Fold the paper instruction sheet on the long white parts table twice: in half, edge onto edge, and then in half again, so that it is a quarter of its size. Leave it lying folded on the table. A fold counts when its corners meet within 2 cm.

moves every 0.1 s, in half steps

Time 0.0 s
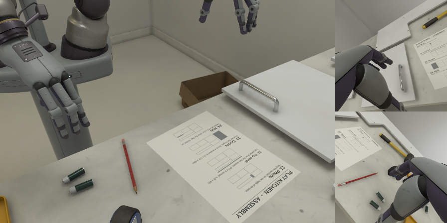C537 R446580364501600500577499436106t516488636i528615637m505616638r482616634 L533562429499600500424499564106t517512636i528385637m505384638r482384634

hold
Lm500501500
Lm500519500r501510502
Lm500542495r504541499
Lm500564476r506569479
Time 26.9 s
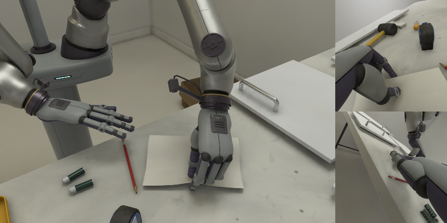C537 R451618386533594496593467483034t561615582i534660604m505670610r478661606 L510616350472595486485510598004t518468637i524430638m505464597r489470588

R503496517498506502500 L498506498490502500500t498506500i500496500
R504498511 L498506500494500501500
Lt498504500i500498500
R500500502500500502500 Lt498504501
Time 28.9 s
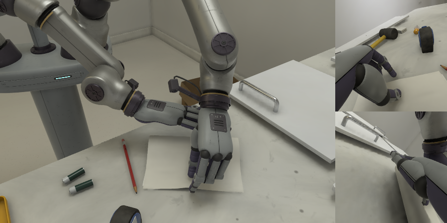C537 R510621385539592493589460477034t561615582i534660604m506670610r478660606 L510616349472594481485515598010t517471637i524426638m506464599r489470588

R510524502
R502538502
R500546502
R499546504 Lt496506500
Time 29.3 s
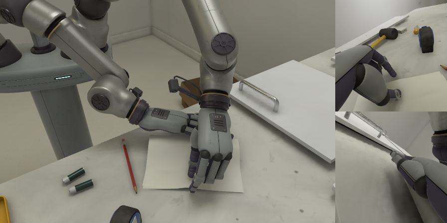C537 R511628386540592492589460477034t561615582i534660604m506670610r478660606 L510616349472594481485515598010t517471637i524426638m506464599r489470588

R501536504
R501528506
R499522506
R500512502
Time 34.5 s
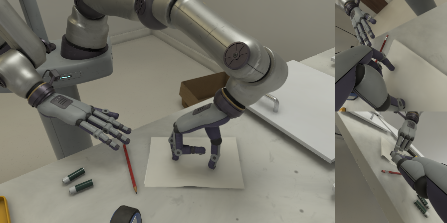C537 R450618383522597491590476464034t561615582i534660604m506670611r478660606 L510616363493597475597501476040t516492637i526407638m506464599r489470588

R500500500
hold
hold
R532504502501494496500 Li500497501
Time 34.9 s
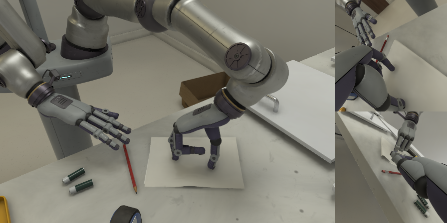C537 R450618383522597491590476464034t561615582i534660604m506670611r478660606 L510616363492597476597502476039t516492637i526408638m506464599r489470588

R566508506501490494500
R584512508501488492500 Li500496500
R590514507500486490500
R594516507500486490500
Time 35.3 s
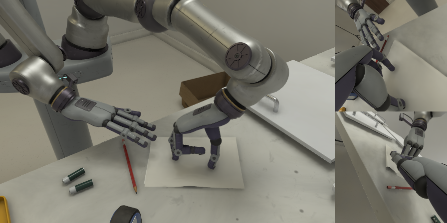C537 R467620384528596494592471472034t561615582i534660604m506670611r478660606 L510616363492597476597502476039t516492637i526408638m505464599r489470588

R594518507500486490500 Li500495500
R592520507498488487500 L502514498
R588520508496488489500m500501499
R587524514495484493500
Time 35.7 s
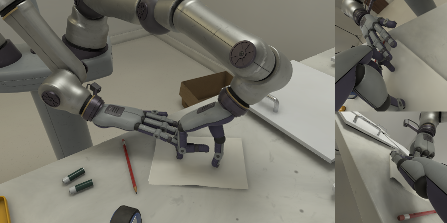C537 R485623385539592494589461477033t561615582i534660604m506668613r478658609 L513616365492597475597502476036t516492637i526411639m506467595r489470588

R583526513498482500500r500503497 Li501491499m500498502
R498500500500500502500m500504496r499505495 L500500500500500500500i501485499m500495505
R484492497505504505500m500504496r499506494 L494500491i502476499m500492508
Rr499505494 Li502481498m500494505
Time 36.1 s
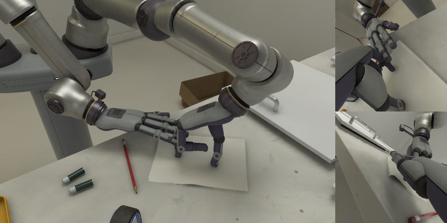C537 R487625385547588489584452476033t561615582i534660604m505669613r478656612 L512616365490596475597504475039t516493637i526408639m505467595r489470588

R513496498m500501498r499508491 L510504502i501486498m500495505
Rm500501499r499507491 Lm500494506
Rm500502497r499506493 L496500497i501489498m500494506
Rm500503495r499508490 Li501493499m500496504
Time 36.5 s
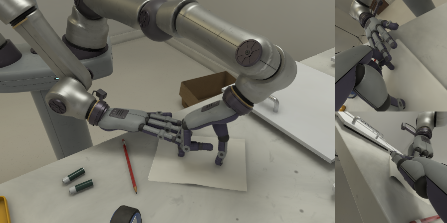C537 R488625386545589491586454478034t561615582i534660604m506670611r478657610 L514616365491596475597502476041t516492637i527404638m505464597r489470588

R500494498504498509500m500502497r499508489 Lt500496500i500503500m500499500r500500499
R479492514506502513500m500501498r499509488 Lt500500499i500501500m500499501r500500501
R456490530507504518500m500502497r499508488 Lt500497500i500503500m500500501r500500499
R439490546507504520500r499506491 Lt500502500i500501500m500499502r500500501
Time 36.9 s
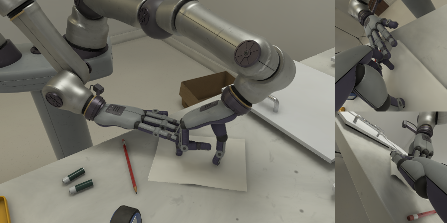C537 R483624388539592492588461474035t561615582i534660604m505672609r477665600 L513616366491597476597503475040t517490637i527403638m506464598r489470588

R433492553504504521500m500500499r500502497 Li500503500
R444494538503504517500m500498502r500497505
R458496527502504513500m500498503r501494508
R477498512r501495507
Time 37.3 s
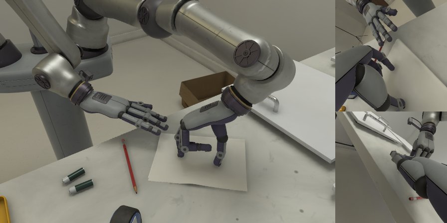C537 R471623397528596493591472470034t561615582i534660604m505671609r477663602 L514616365491596475597502476040t516492637i526406638m505464599r489470589

hold
hold
R500500500
R501506504 L500502500
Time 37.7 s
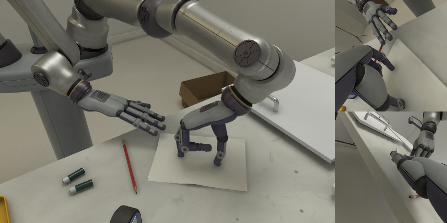C537 R470623398527596493591472470034t561615582i534660604m505670610r478661605 L514616365491596475597502476040t516492637i526406638m505464599r489470589

R505522515497500493500 L500508500
R509534518496500491500 L502510500
R504538501 L502510500
R501534486
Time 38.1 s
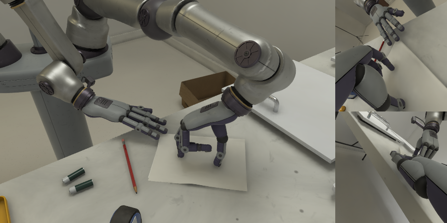C537 R471630399531595492590468470034t561615582i534660604m505670610r478661606 L513616365491596475597503476040t516492637i526407638m505464599r489470589

R497530485
R498522491m500499501
hold
R500500502m500497504r500499501 Li500499501
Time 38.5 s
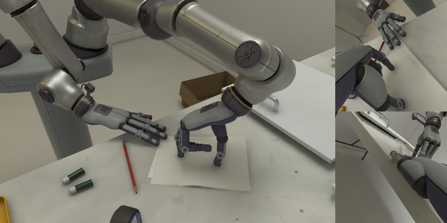C537 R471633397532594491590467471035t561615582i534660604m506672608r478661605 L513616365491596475597503476040t516492637i526407638m505464599r489470589

R501482506500500500500
R513472506498496498500m500496505
R551480497499492492500m500499502 L502510498500500498500
R571500489502490490500m500500499
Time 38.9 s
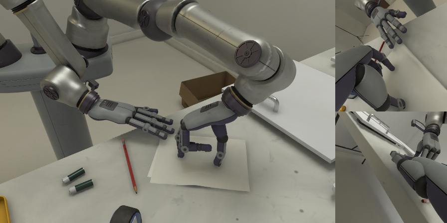C537 R478629398536593492590464475034t561615582i534660604m506669612r478660606 L514616365490596475597503476040t517492637i526407639m505464599r489470589

R544518482501492494500 Li500498500
R510526479m500501498
R499526486m500501498
R499522492
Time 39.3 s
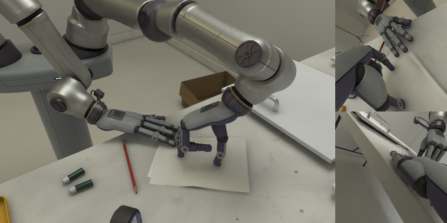C537 R482634394537592493590462477035t561615582i534660604m505672609r478661605 L514616365490596475597503476040t517492637i526407639m506464599r489470589

R499512496
R498500502 Li500498499
R499482506500500500500r500498502
R515470509500498500500m500498501r500498503
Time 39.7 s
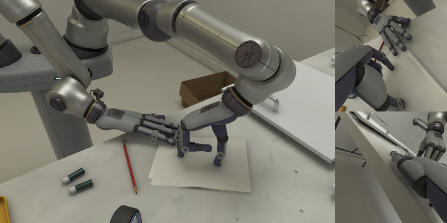C537 R482632395538592493589461477035t561615582i534660604m505671609r478660606 L514616365491596475597503476040t516491637i526406638m505464599r489470589

R556476504500500500500m500499500r500500501 Li500498500
R580490499m500499501
R549512489502502500500
R513526482r500501499 Li500499501
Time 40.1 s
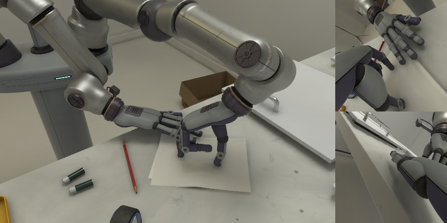C537 R493632394538592494589462477034t561615582i534660604m505670610r478660606 L514616365491596475597503476040t516491637i526406638m505464599r489470589

R497528485r500501498
R498520491
Li500499500
R498502500
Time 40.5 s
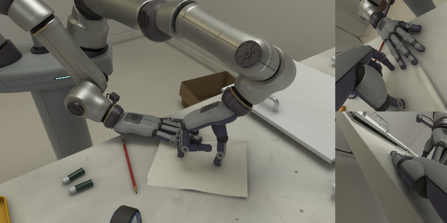C537 R493635392539592493589461477035t561615582i534660604m505672608r478662604 L514616365491596475597503476040t516492637i526406638m505464599r489470589

R501484506500498502500m500497503r500499501
R517470509498498500500m500497504
R558474507500502500500m500499502r500499501
R581492501502506500500m500501500r500499501
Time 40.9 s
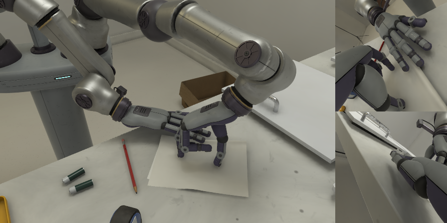C537 R501630393538592493589461477034t561615582i534660604m506670612r478661605 L514616365491596475597503476040t516492637i526406638m506464599r489470589

R550512491
R513526484m500501499
R497528483
R498520489
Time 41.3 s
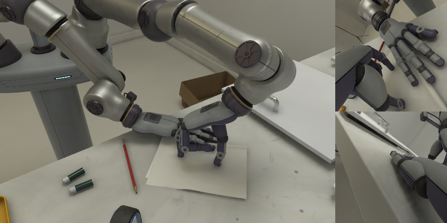C537 R505635390539592492589461475035t561615582i534660604m506671610r478662604 L514616365491596475597503476040t516492637i526406638m506464599r489470589

R499512496m500498503
R500502502m500497503
R501484508500500500500m500497503r500498503
R499470514500498502500m500497503r500498503
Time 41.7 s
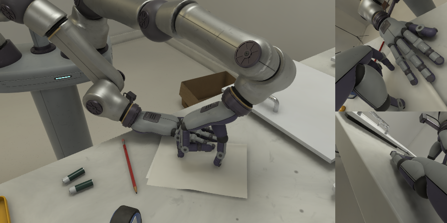C537 R505633391540591492588460476034t561615582i534660604m506669612r478661606 L514616365491596475597503476040t516492637i526406638m505464599r489470589

R495466517500496502500m500500499r500499501
R482472519501496504500
R459478521503498507500
R439480523503498507500
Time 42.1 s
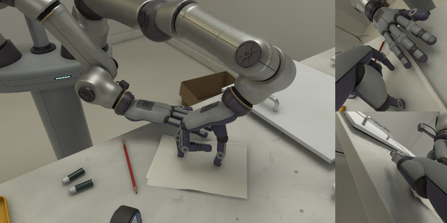C537 R498627396537593493590463478034t561615582i534660604m505670611r478660606 L514616365491596475597503476040t516492637i526406638m505464599r489470589

R422482526503500507500
R410484526502502509500
R402484524502502509500
R400486522502502509500 Lt501500500i500498501
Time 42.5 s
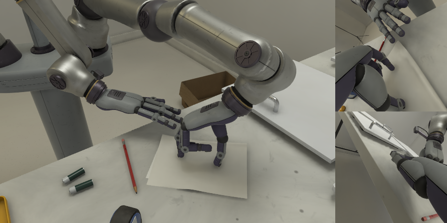C537 R478623402532595494592467476034t561615582i534660604m505670611r478660606 L514616365491596475597503476040t516492637i526406638m505464599r489470589

R405490521501502508500
R413492518501504508500
R428494515501504508500
R447494511 Lt499500500
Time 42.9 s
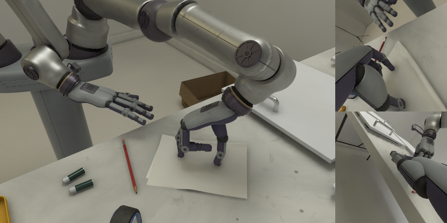C537 R460621405527596493592472474034t561615582i534660604m506670611r478660606 L514616365490596475597503476040t517492637i526407639m506464599r489470589

R471496505499500504500
R487500502 Li500498499
R496500501
Li500497499
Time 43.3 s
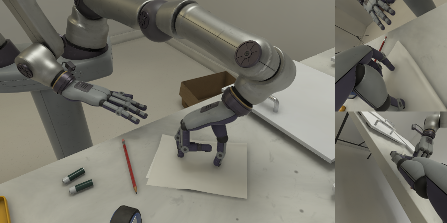C537 R457621406526596493593473474034t561615582i534660604m506670611r478660606 L514616365491596475597503476040t516491637i526406638m506464599r489470589

hold
hold
L500496500
R502500498 L500482500t501501500
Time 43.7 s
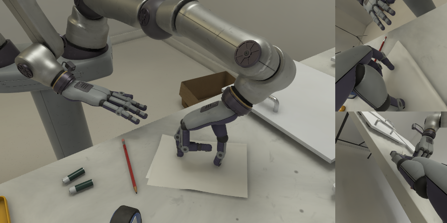C537 R458621406526596493593473474034t561615582i534660604m505670611r478660606 L514615365491596475597503476041t516491637i527404638m505464599r489470589

R513502494502500498500 L500464498496502497500i500501500
R527504489 L502452498496502497500
R546504480503500496500 L511436498494500497500
R566504472505500495500 L517428497491500494500
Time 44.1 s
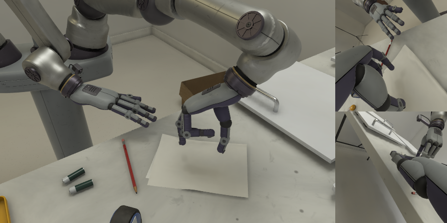C537 R466622403528596495592472474034t561615582i534660604m506670611r478660606 L515604365493596472597499475041t517492637i526405638m506464599r489470589

R582506462505500495500 L519430497489498492500
R596508455503500494500 L519444497491498494500
R604508452501500494500 L513468498494498497500
R607508451501500492500
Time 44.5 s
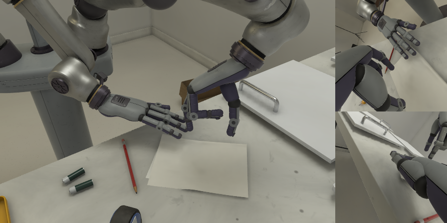C537 R487623393531595498592470473034t561615582i534660604m506670611r478660606 L519594364498594466597494477041t517492637i526405638m505464599r489470589

R606510453498502491500
R602512454495502493500
R595510461494502491500
R580510466492504490500
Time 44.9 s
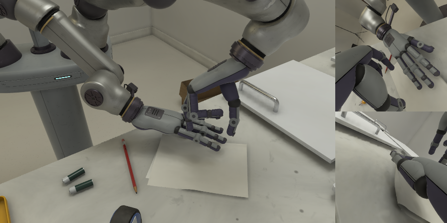C537 R508626383535594495590465473034t561615582i534660604m505670611r478660606 L518594364498594466597494477041t517492637i526405638m505464599r489470589

R559510476492504490500 L500500500
R537508485
R520504492497502495500
hold
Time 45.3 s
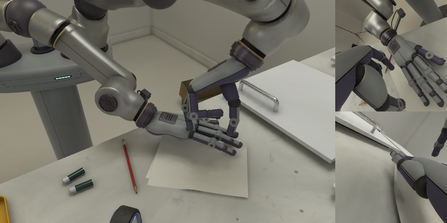C537 R515627380538592491588461472034t561615582i534660604m505670611r478660606 L519594364497594466597494477041t517492637i526405638m506464599r489470589

R502500500
hold
R500500498 L502498500
R503498493500494502500 L513488498496498497500
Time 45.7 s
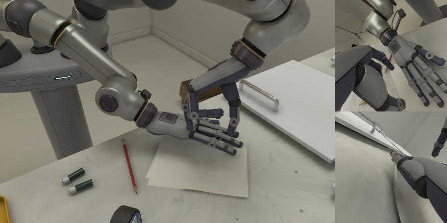C537 R515627380538592491588461473034t561615582i534660604m505670611r478660606 L519593364498594466597494477041t517492637i526405638m506464599r489470589

R504500489501488506500 L521478496493496495500
R503502493503488507500 L525472495491494492500
R503504496503492505500 L523474494491494494500
R503512507 L515484497
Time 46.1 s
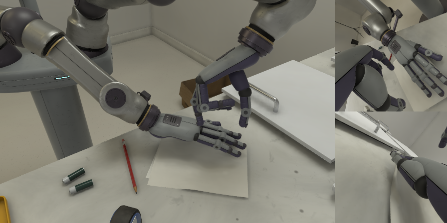C537 R516628379534594495591466479034t561615582i534660604m505670611r478660606 L524588363503592460598489482041t517492637i526405638m505464599r489470589

R503522515 L506494499
R507522520
R505522517
R505520515
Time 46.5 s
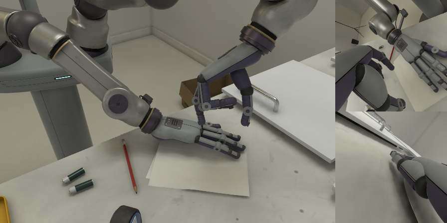C537 R517633383535594495591465479034t561615582i534660604m505670611r478660606 L525587363503592460598489481041t517492637i526405638m505464599r489470589

R504518513
R502510509
R499504504r500500501
R498480502m500499502
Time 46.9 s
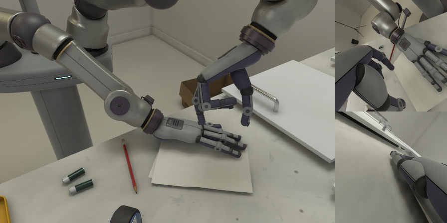C537 R518633384535593495591465479034t561615582i534660604m505671609r478661605 L525588363503592460598489481041t517492637i526405638m505464599r489470589

R490458498m500499503
R461456491
R434472484m500499500
R450486487m500501499
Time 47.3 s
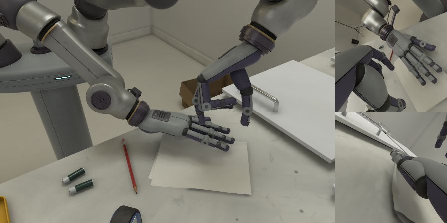C537 R508625381535593495591464479034t561615582i534660604m505670611r478661606 L525587363503592460598489481041t517492637i526405638m506464599r489470589

R480496496m500500499
hold
hold
R492508509
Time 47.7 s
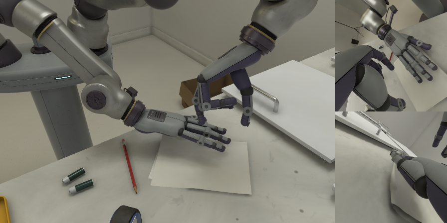C537 R507625382535594495591465479034t561615582i534660604m506670611r478661606 L525588363503592460598489481041t517492637i526405638m506464599r489470589

R487516516500502500500
R492520519
R501522518500502500500
R505524519
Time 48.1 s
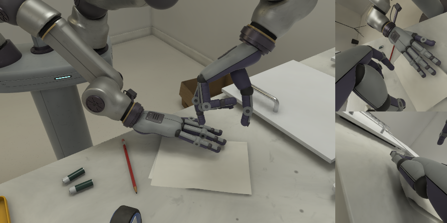C537 R506630386535593495591465478034t561615582i534660604m505670611r478661606 L525587363503592460598489481041t517492637i526405638m506464599r489470589

R505522519
R505522517
R504518513
hold
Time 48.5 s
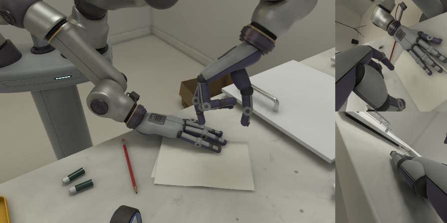C537 R507634389536593494591464478035t561615582i534660604m505671609r478661605 L525587363503592460598489481041t517492637i526405638m506464599r489470589

R500502502m500499502
R498480500
R492458499m500498503
R463456491m500499501
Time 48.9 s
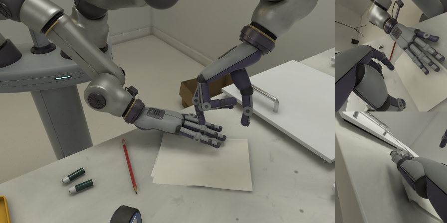C537 R506628389535593494591464478034t561615582i534660604m505670611r478661606 L525588363503592460598489481041t517492637i526405638m506464599r489470589

R435470486
R449486489
hold
hold
hold
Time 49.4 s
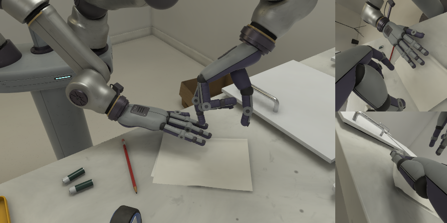C537 R497625387535593494591465478034t561615582i534660604m506669611r478661606 L525588363503592460598489481041t517492637i526405638m505464599r489470589

R532512502499500496500
R560524505498500491500
R546528513
R519524516
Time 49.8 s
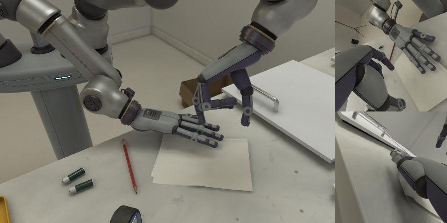C537 R506629388538592494590461478034t561615582i534660604m505670611r478661606 L525588363503592460598489481041t517492637i526405638m505464599r489470589

R509524518
R505522517
R503520517
R503518515
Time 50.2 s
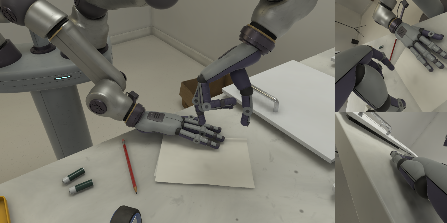C537 R507634392539592494589461478034t561615582i534660604m505671610r478661606 L525587363503592460598489481041t517492637i526405638m506464599r489470589

hold
R499504504
R498482502
R492460499m500497503
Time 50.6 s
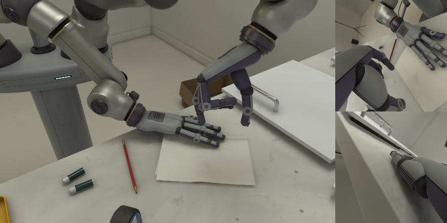C537 R507633393539592493589460478034t561615582i534660604m506671610r478661606 L525588363503592460598489481041t517492637i526405638m505464599r489470589

R459456492m500499502
R428470491m500501500
R444486494
hold
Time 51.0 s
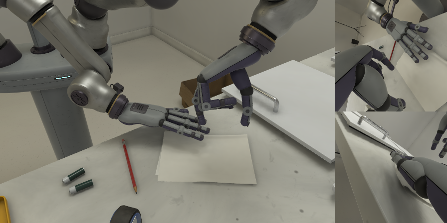C537 R497626391539592493589461478034t561615582i534660604m505670611r478661606 L525587363503592460598489481041t517492637i526405638m505464599r489470589

R498500500m500501499
hold
R506500499
R536502501500496500500
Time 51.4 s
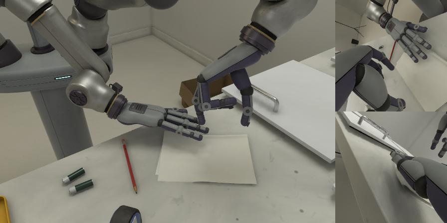C537 R497626391539592494589461478034t561615582i534660604m505671610r478661606 L525588363503592460598489481041t517492637i526405638m505464599r489470589

R568504505500492498500
R572506505500492498500
R558510503498494498500
R534520502m500500499
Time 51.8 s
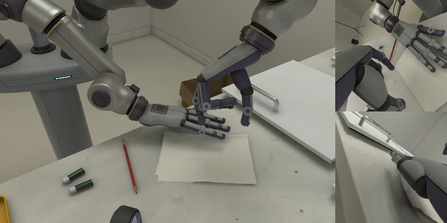C537 R511628392539592496590461483035t561615582i534660604m505671610r478661606 L525587363503592460598489481041t517492637i526405638m506464599r489470589

R512530502
R503536505
R503532505
R501520504
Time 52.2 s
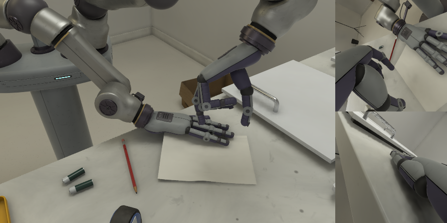C537 R513635393540592495590460483035t561615582i534660604m506672609r478661605 L525587363503592460598489481041t517492637i526405638m505464599r489470589

R500504502
R498480502m500499501
R492456501r500498502
R458452494m500498501
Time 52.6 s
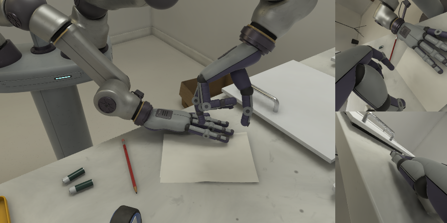C537 R512630393540591495590459483035t561615582i534660604m505671610r478660606 L525588363503592460598489481041t517492637i526405638m505464599r489470589

R429468489m500499501
R447484490
R480496496r500501499
hold
